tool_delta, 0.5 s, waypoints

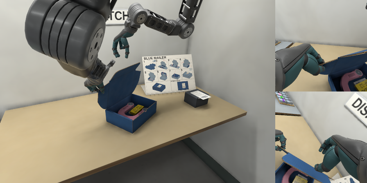R -84 207 882, 5 100 -2, -82 6 57, 45, tips 15 17 124, 23 77 125, 6 77 126, -10 40 66. L -184 358 754, 25 87 42, 83 3 -56, 0, tips 15 -39 123, 24 -50 125, 8 -52 124, -10 -42 56. Base. Camera 577, 0 43 90, 100 0 0

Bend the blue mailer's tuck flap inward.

R500514501511500500501t500500500i500500500m500500500r500500500 L499450499486500492500t505466481i494518491m497514491r500500500 B500500500
